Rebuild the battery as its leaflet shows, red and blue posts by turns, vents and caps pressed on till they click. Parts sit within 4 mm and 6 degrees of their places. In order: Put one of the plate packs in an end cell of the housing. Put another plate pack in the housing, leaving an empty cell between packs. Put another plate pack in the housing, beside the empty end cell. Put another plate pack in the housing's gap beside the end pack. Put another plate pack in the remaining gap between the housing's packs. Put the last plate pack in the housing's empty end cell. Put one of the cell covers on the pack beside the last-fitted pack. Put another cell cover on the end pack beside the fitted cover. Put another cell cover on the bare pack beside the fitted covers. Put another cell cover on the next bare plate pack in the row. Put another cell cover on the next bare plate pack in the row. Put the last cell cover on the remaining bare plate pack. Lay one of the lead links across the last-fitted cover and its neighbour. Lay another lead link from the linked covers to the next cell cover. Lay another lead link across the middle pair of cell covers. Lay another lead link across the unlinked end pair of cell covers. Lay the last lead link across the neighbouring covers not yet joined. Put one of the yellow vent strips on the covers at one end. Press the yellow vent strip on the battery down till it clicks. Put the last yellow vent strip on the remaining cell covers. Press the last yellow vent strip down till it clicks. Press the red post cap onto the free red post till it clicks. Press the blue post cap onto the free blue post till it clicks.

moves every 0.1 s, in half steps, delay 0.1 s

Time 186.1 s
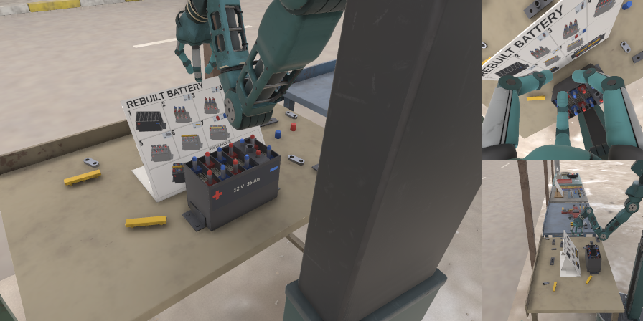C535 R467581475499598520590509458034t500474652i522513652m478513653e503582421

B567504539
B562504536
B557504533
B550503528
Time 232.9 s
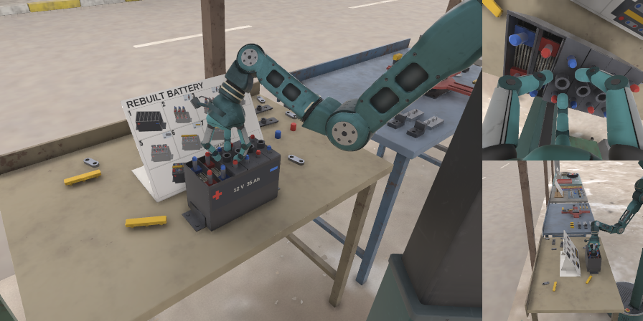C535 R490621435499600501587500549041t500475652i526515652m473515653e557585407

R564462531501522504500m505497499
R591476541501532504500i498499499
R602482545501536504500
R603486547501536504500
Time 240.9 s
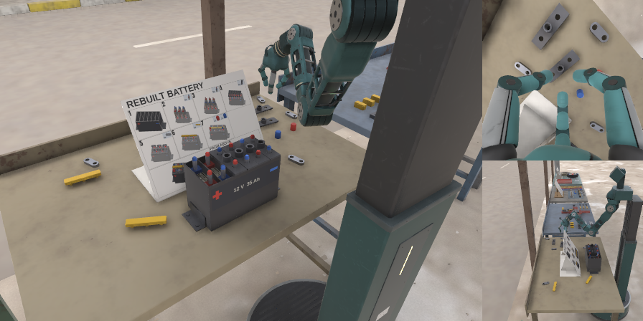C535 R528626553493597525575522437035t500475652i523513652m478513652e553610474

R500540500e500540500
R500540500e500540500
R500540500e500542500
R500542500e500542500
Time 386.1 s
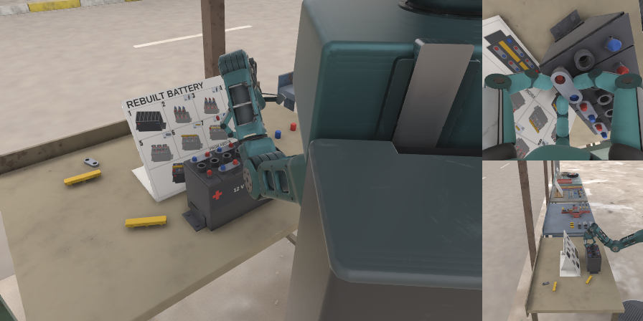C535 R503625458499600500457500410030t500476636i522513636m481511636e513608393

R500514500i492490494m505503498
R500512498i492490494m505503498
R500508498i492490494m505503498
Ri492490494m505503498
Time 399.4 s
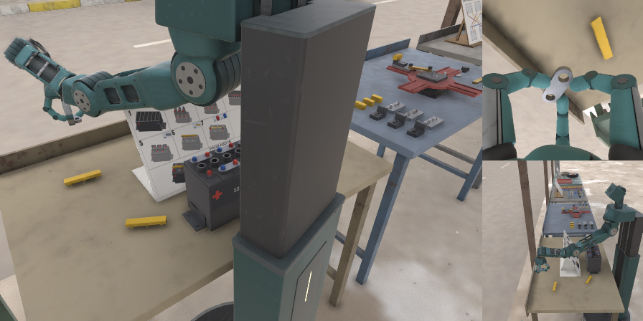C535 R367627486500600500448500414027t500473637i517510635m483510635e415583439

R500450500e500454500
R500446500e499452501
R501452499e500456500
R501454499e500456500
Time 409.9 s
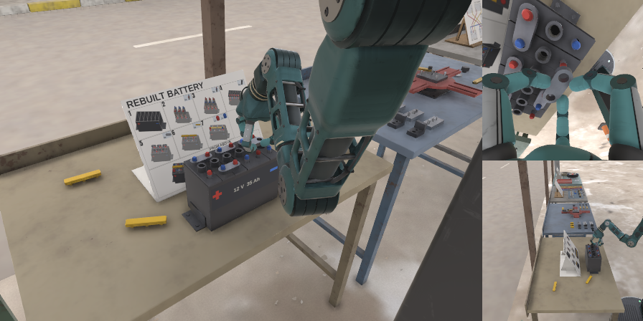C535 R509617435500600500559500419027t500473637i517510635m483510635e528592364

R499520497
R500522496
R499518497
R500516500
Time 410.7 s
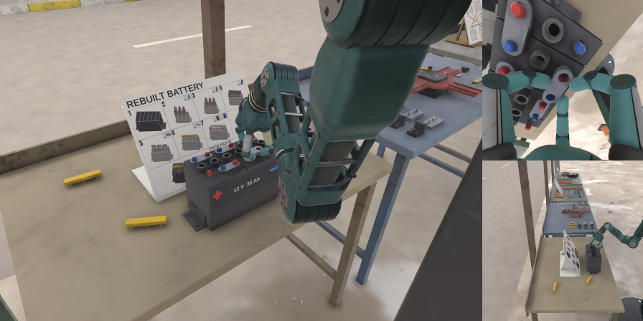C535 R509624435500600500560500420027t500473637i517510635m483510635e528593361

R500516500
R500516500
R500512500
hold
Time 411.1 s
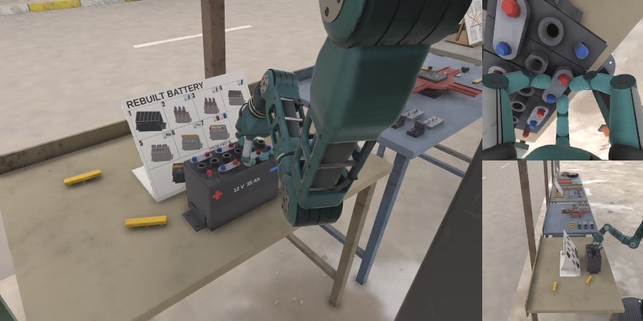C535 R509628434500600500560500420027t500473637i517510635m483510635e528593359

R500502500
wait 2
Rt500504498i497498498m502498499
Rt500500501i499500500m501500500
Rt500499500i501500500m499500500
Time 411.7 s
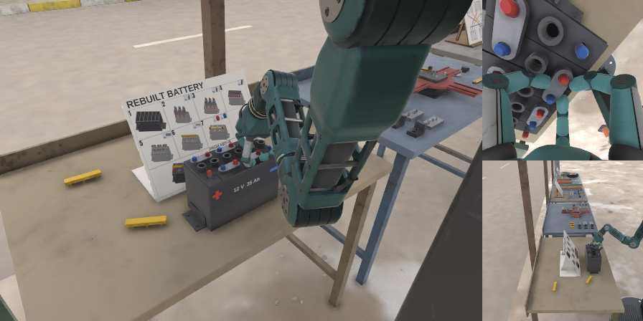C535 R509628434500600500560500420027t500473637i517510635m483510635e528593359

R500502500t500499500i502501500m498501500
Rt500498499i503502500m497502500
Rt500497500i503502500m497502500
Rt500494501i508505501m492505501
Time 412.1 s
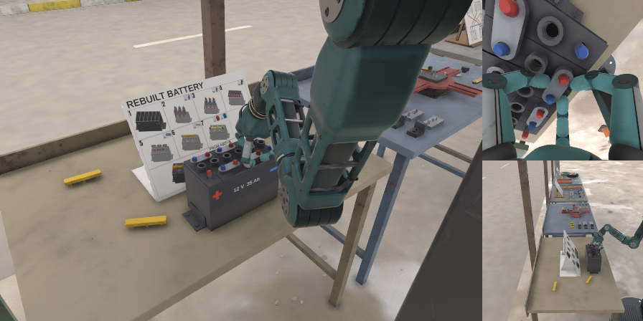C535 R509628434500600500560500420031t500471636i519511635m481511635e528593359

hold
R500494500t500495501i505503501
R500482500
R492464499500498500500
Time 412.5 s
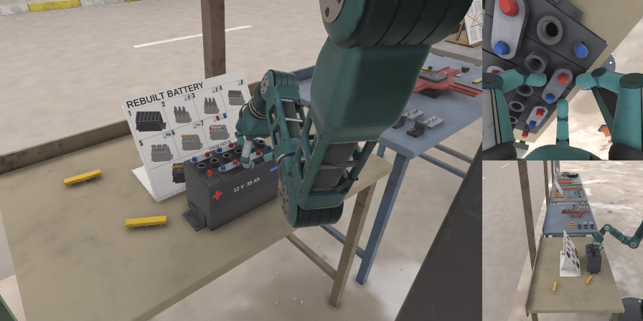C535 R509627434500600500560500420046t500466637i525515636m474515636e528593359

R482450495500496500500t500501500
R458452486498492499500t500504500
R427468474498486499500
R403484467500482500500
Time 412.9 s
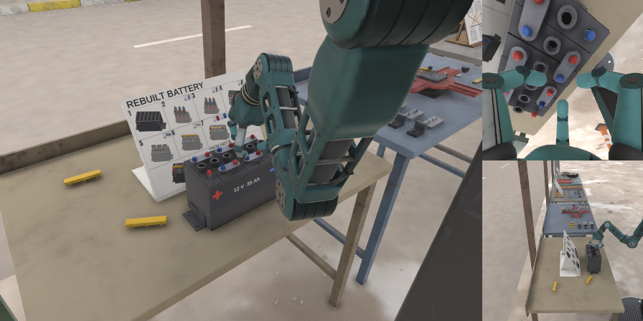C535 R502618432500600500563500422045t500467637i526515636m474515636e526592362

R395494466500482500500t500502500
R395498468500482500500
R395502468500480500500
R396508468500480500500
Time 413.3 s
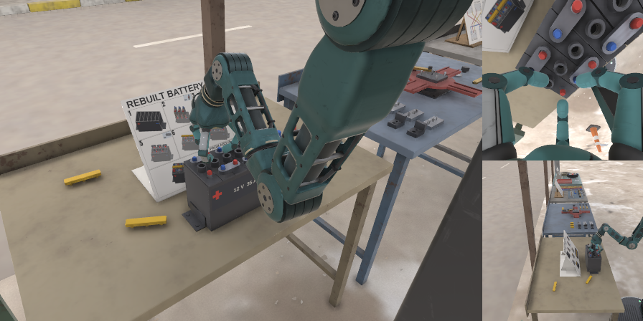C535 R480617425501600500573499432043t500470637i526515636m474515636e519592362

R396514468500480500500
R400526470500480500500
R407542475500480500500
R415560480499480502500
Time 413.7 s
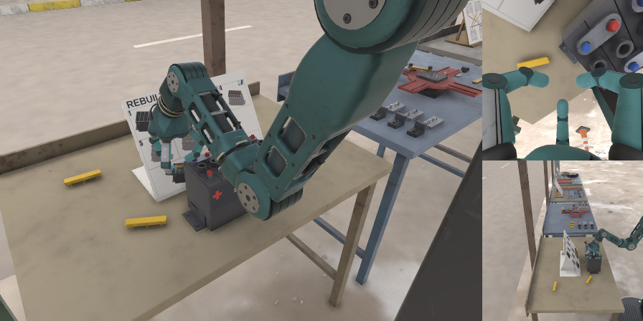C535 R458621418502600501583498444043t500470637i526515636m474515636e511590362

R426574486499480504500
R437580491499480504500
R446576494500482504500
R457566496500486504500
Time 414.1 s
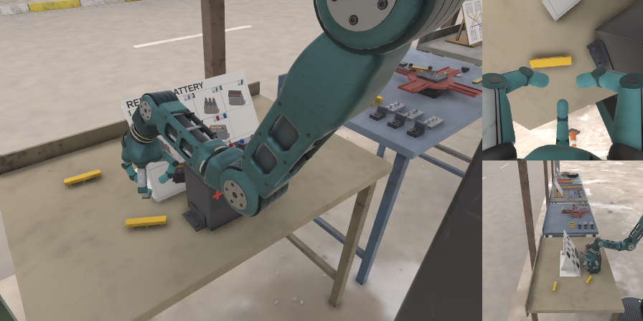C535 R442637415502600500590498457043t500470637i526515636m474515636e505588362

R467550498500490504500
R481532499501494503500
hold
hold
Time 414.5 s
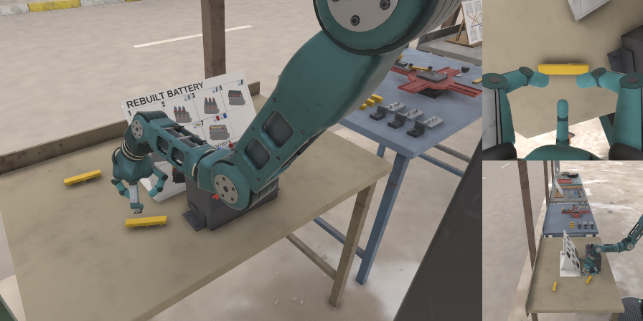C535 R436646415501600500593499463043t500470637i526515636m474515636e501586364

R502500501
hold
R501510503t500498500i502501501m499501501
R501528503
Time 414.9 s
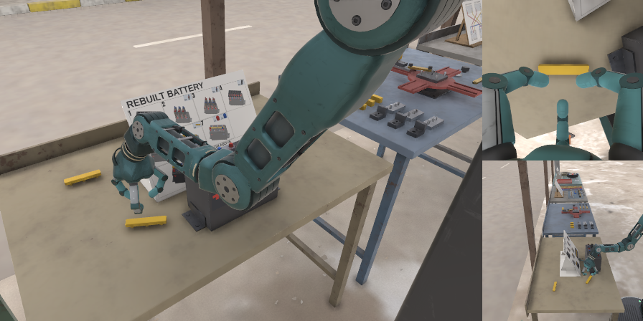C535 R436646415500600500593500463043t500470637i526515636m474515636e501586364

R501546503m499501500
R503558503
R504558501
R502552501
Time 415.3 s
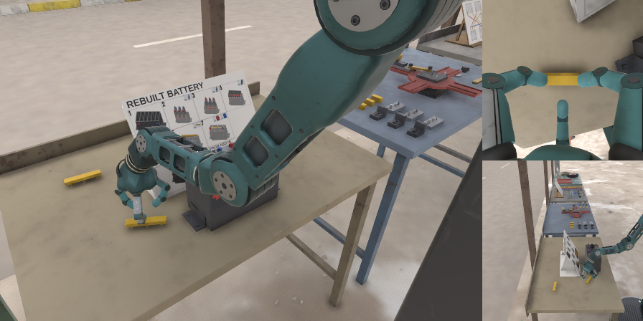C535 R437657415500600500593500463047t500468637i527516637m473516636e500585365

R500540500
R500528500
R500516500
hold
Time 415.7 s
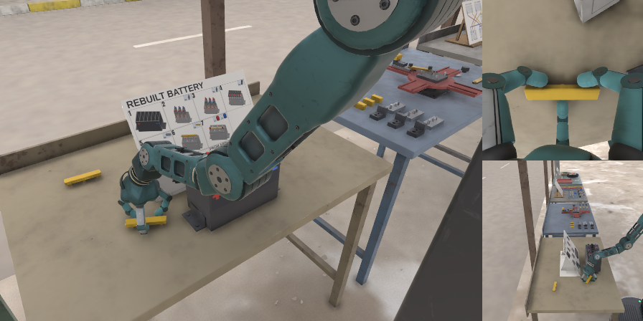C535 R437665415500600500593500463047t500468637i527516637m473516636e499583367

hold
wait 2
Rt500504500i495497500m504498501
Rm504498501
Rm504498500
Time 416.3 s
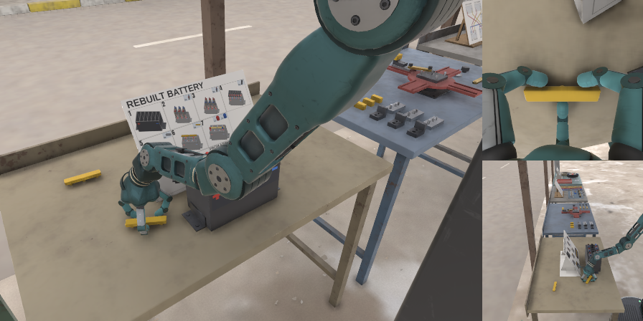C535 R437665415500600500593500463046t500469637i527515637m473516636e498583367

Rt500505500i495497500m505497500
Rt500505500i495497500m505497500
Rm505497500
Rt500503500i498499500m501500500
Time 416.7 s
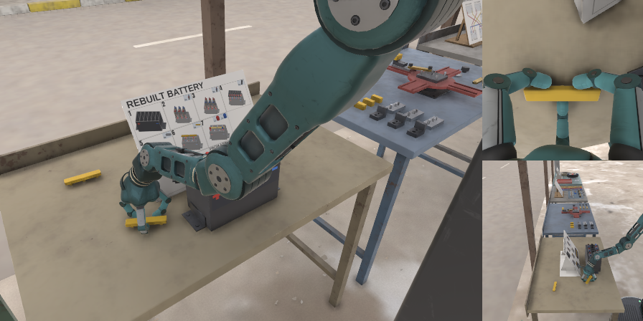C535 R437665415500600500593500463033t500475637i521512637m478513637e498583367

Rt500504499i500500499m500500499
hold
Rt500504499
Rt500499500i499500500m502499499
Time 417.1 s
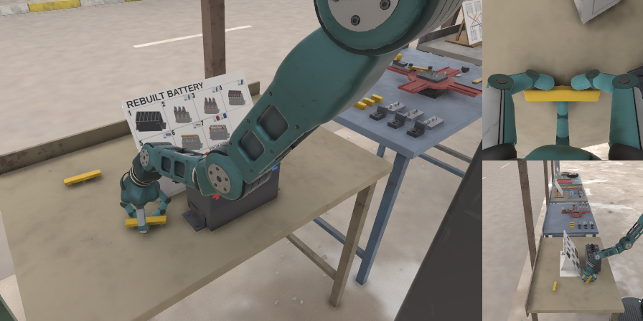C535 R437665415500600500593500463030t500478637i520511637m478513637e498583367

Rt500501498i496498498m505497497
Rt500503497i492496496m509495495
Rt500506496i491495494m510494494
R500494500i492496496
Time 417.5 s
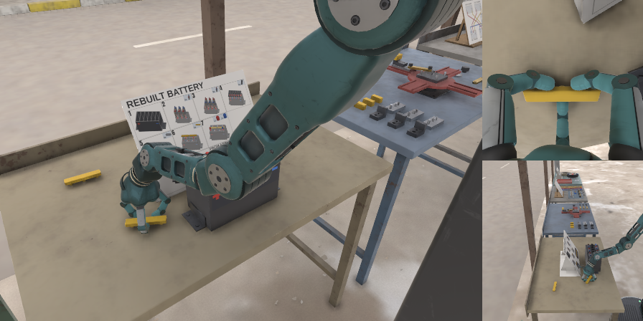C535 R437665415500600500593500463028t500479636i518511636m479512636e498583367

R500480500
R500462500
R500442500
R508424501498496499500i495497497
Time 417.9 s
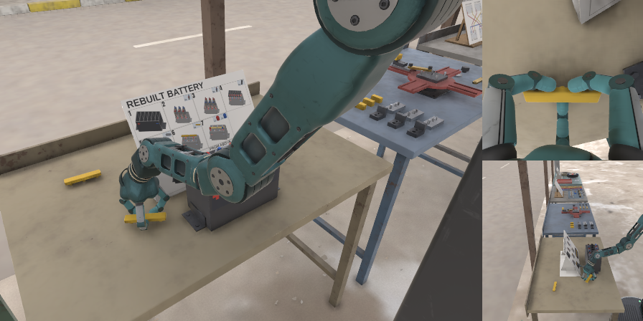C535 R437661416500600500593500463024t500481634i515509634m479512636e500584366

R519410505498492499500
R533406509498488499500
R541406511500484500500
R546408514499482497500
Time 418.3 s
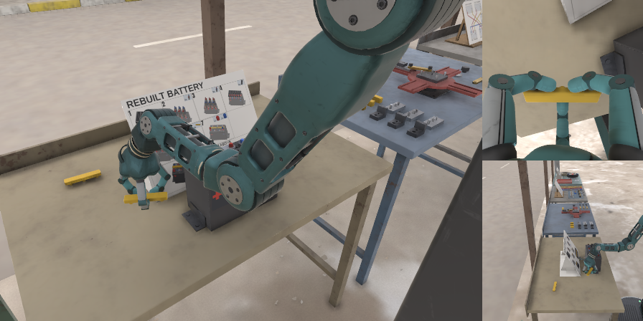C535 R440642416500600500595500468024t500481634i515509634m479512636e504587364

R551410513499480497500
R557414518499478497500
R569426522499476497500
R579444529499476497500
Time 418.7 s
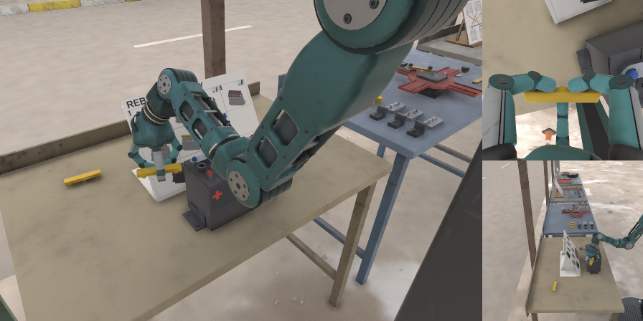C535 R451623419500600500598500482024t500481634i515509634m479512636e507587367

R589470535498474499500
R592488538498474499500
R587498536498476499500
R570502529498480499500
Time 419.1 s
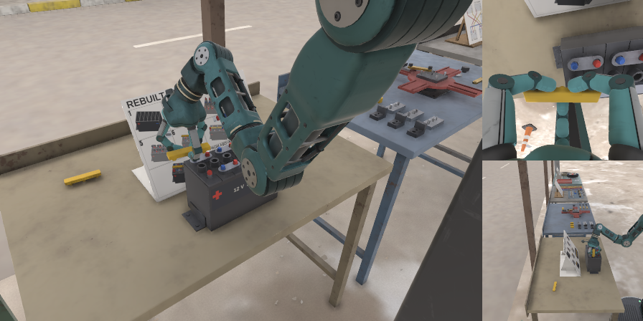C535 R470615426500600500600500500024t500481634i515509634m479512636e514586372

R551504522500486500500
R531502514500492500500
R513502505
R502500501498498499500
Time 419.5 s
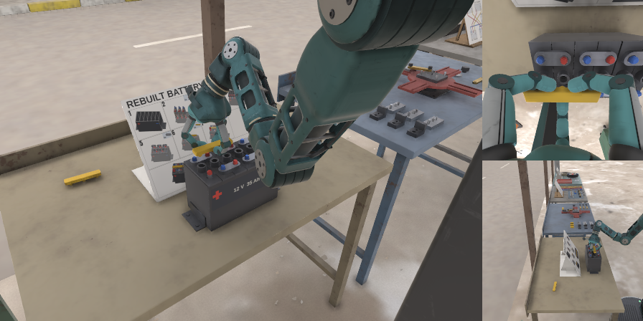C535 R482616431500600500599500511024t500481634i515509634m479512636e518585376

hold
hold
R500514500499500497500
R500526500497500497500
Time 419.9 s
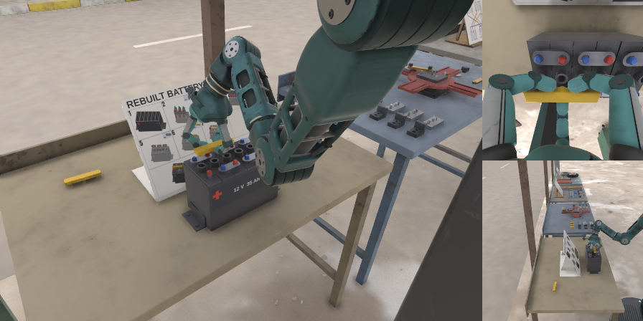C535 R482616431500600499599500512024t500481634i515509634m479512636e518585376

R498526499497500497500
R498520499497500497500
R500520500
R500518500
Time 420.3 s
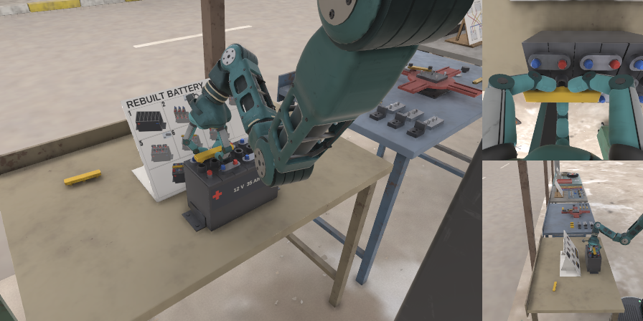C535 R482621431503600497599498512024t500481634i515509634m479512636e518585376

R500516500
R500512500
R500508500
hold
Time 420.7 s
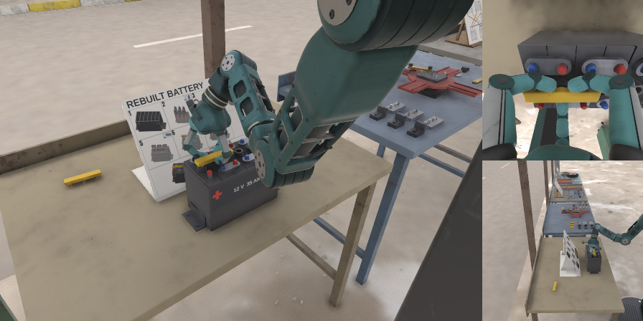C535 R482624431503600497599498512024t500481634i515509634m479512636e518585375

hold
Rt500502499i497498498m508495496
Rt500497501i502501500m503498498
Rt500491503i508505502m498501500
Rt500490502i510506502m496502500
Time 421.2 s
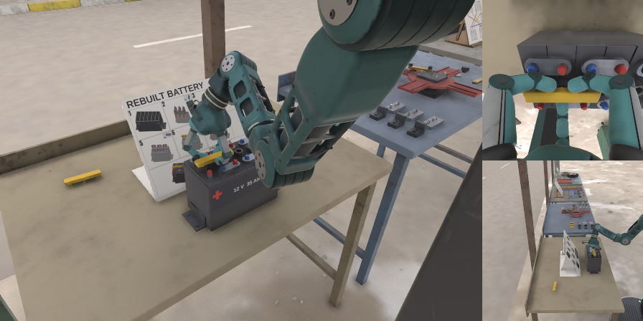C535 R482625431503600497599498512024t500481634i515509634m478512636e518586375

Rt500490502i511506503m496502500
Rt500492501i509505502
Ri507504501
Rt500496501i506503501
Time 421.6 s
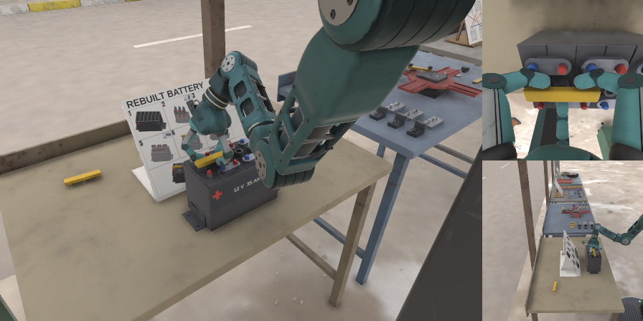C535 R482624431503600497599498512041t500471636i524514636m475514636e518586375

R499500502500500500500
R499492502501500503500i503502502
R498482499503500503500t500499501
R499476497506500502500t500502500i498499500
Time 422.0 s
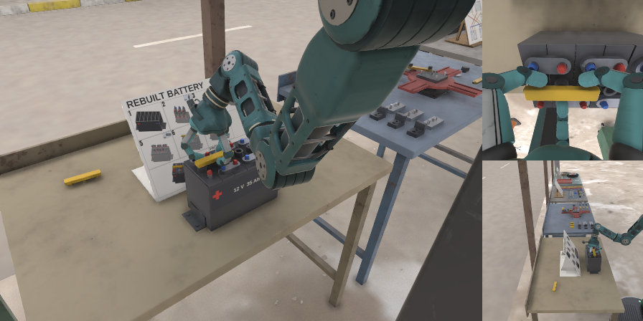C535 R482624431502600498599499512047t500467637i529517637m474515636e519586375

R503478493504500501500t500503499i496498499
R510486487
R514496482t500502500
R514504482
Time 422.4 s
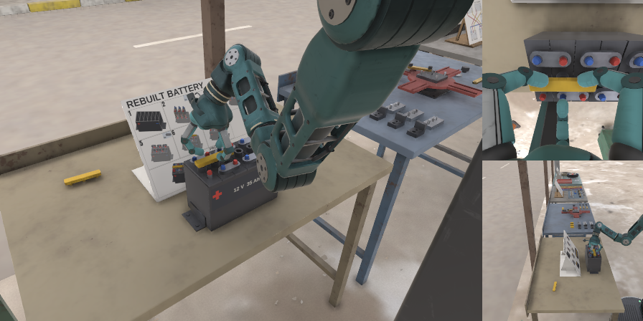C535 R482619430500600500599500512044t500470636i527516637m474515636e519587374

R512510485
R507518494
R501524498
R500530500
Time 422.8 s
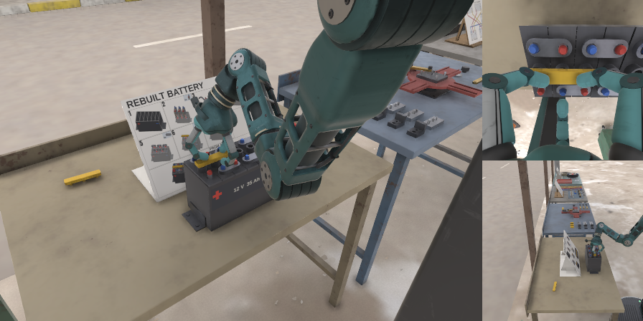C535 R485621427500600500599500512043t500471636i526515636m474515636e521588371

R500534500i500500502
R502536501t500499502i501501502m501500500
R502534501t500502501i497499501m504498498
R502534501t500504501i494497500m508496497
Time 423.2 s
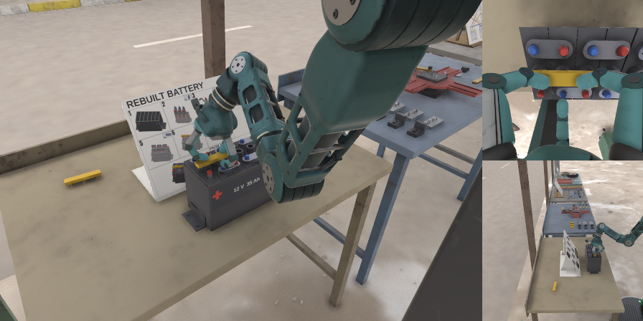C535 R484622427498600502599501513042t500471633i526515633m474515636e521589370

R502526501t500505501i493496500m508495496
R503514499
R503502499t500504502i495497501
R504490500t500501503i499499502m499501501
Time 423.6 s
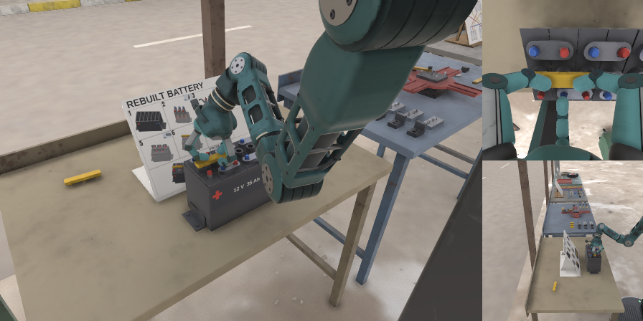C535 R484622427499600502599501513030t500474632i521512632m482510633e521589370

R501484503t500499502i501501502m497502502
R494484510t500495503i506503504m493504504
R487492516t500495502i506504503m493504503
R484500519
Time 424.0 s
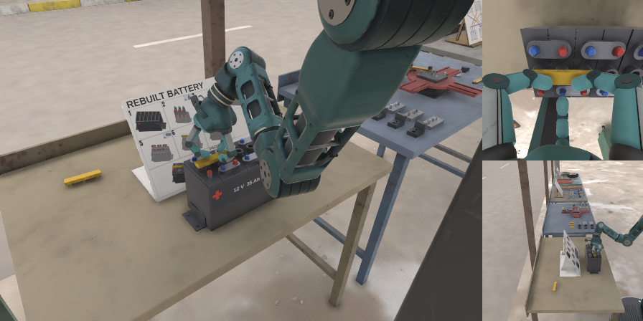C535 R484620428500600500599500512032t500474635i521512634m480512634e520588372

R486510518
R495518509
R499520502
R501516498
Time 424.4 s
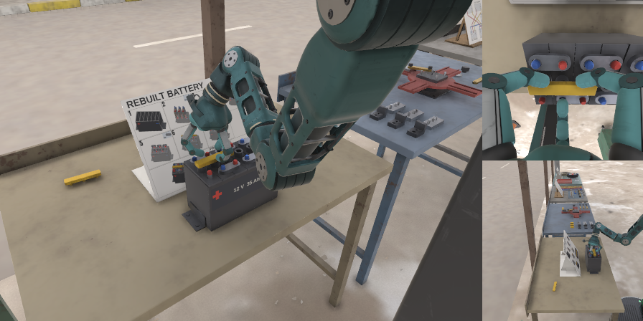C535 R482622431500600500599500512042t500471636i525515636m475515636e519586374

R501510498
hold
hold
hold
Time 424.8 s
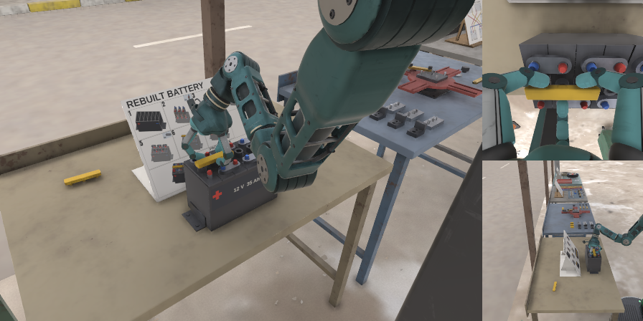C535 R482624431500600500599500512042t500471636i525515636m475515636e519587374

Rt500506500i496498500m504498500
hold
Rt500506500i496498500
Rt500503500i496498500m504498500
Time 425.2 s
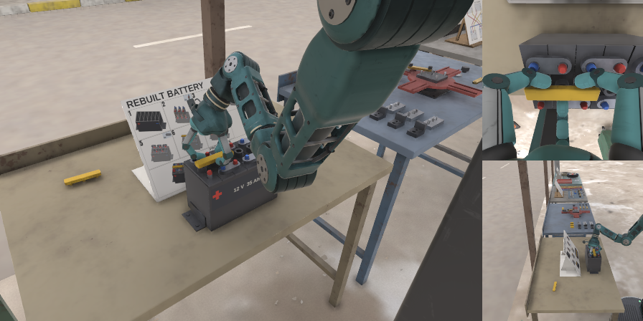C535 R482624431500600500599500512036t500475637i523513636m477513636e519587374

Rt500502500i496498500m499500500
Rt500503500i496498500
Rt500503500i496498500
Rt500504500i496497500
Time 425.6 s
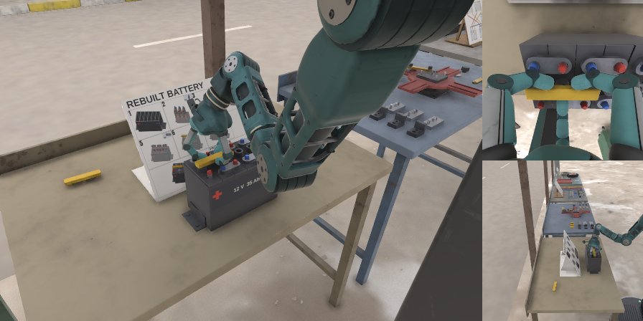C535 R482624431500600500599500512030t500478637i519511636m477513636e519587374

Rt500504499i498499500
Rt500504499i501500500
Rt500504499
hold
Rt500504499
Rt500504499
R503502499t500504499
Rt500505499
hold
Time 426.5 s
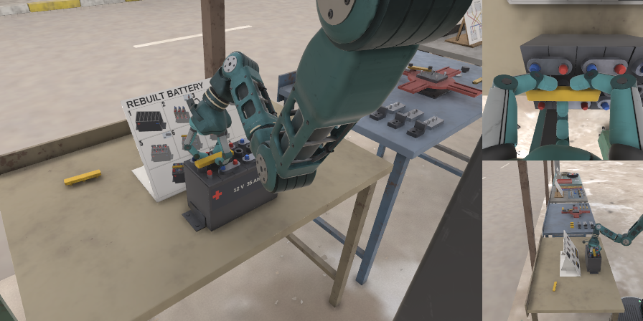C535 R481624431500600500599500512027t500483637i518510637m476514636e519587374

Rt500504499
Rt500504499
Rt500505499
hold
hold
Rt500505498
Rt500506498
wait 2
Rt500506498
hold
Rt500506498
Rt500507498m501500500
hold
Rt500507498
Rt500503496i498499499m502499499
Rt500505494i495497497m505497497
Rt500507493i493496495m508495495
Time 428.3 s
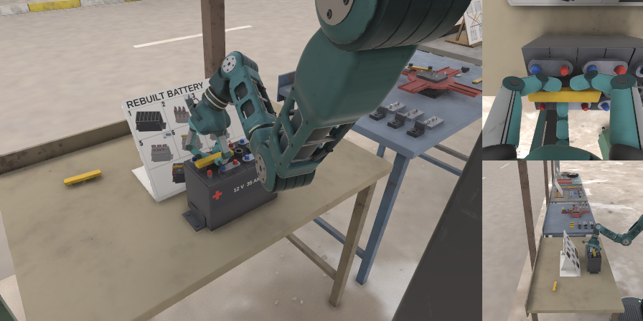C535 R481624431500600500599500512024t500489639i518510637m475515637e519586374

Rt500509493i493496495m509495495
R505498498t500509494i495497497
R506494496i497498499
R506492496
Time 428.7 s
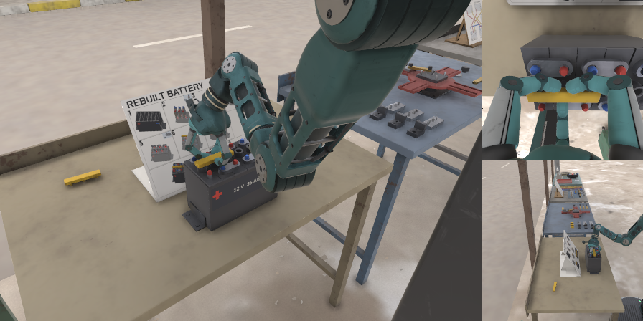C535 R481624431500600500599500512019t500489637i513507633m476514636e519587374

R506492496
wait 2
Rt500506495i499499498m508496496
Rt500496497i504502500m504498498
Rt500486499i511506502m500500499
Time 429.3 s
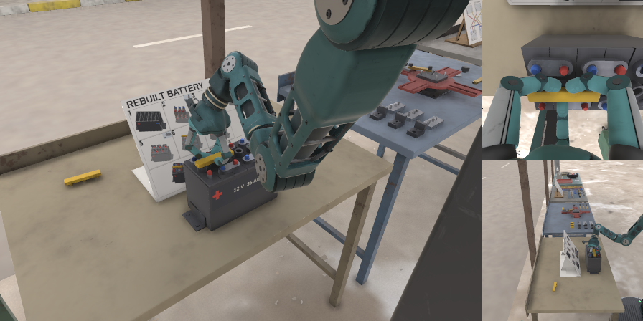C535 R481624431500600500599500512019t500488638i513507634m476514636e519587374

R505492498t500483500i513507503m499501500
Rt500484500i512507502
Rt500491499i506504501m498501501
Rt500498499
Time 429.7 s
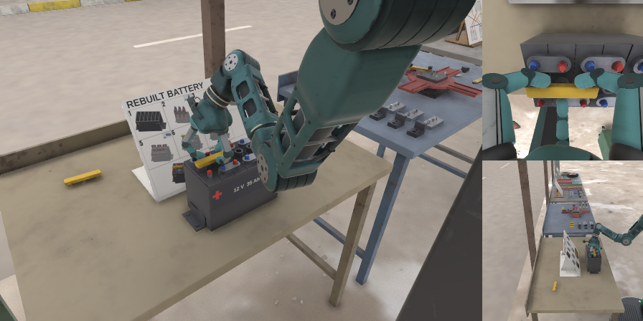C535 R482623431500600500599500512042t500470638i525515636m475514636e519586374

Ri499500500
Rt500502500
hold
R501492498
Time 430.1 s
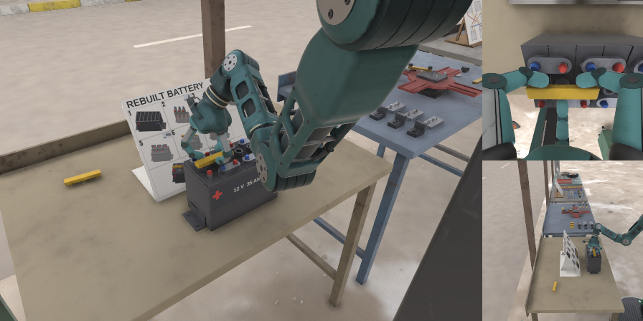C535 R481623431500600500599500512043t500470637i526515636m474515636e519586374

R498480499
R486468499
R468462494500502500500
R444470485500504500500
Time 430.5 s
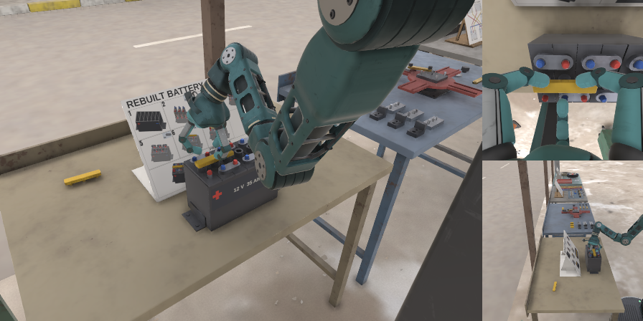C535 R479618431500600500599500512042t500470637i525515636m474515637e518586375

R418490473498506499500
R403510467498506499500
R400528465500506500500
R403542469502506501500
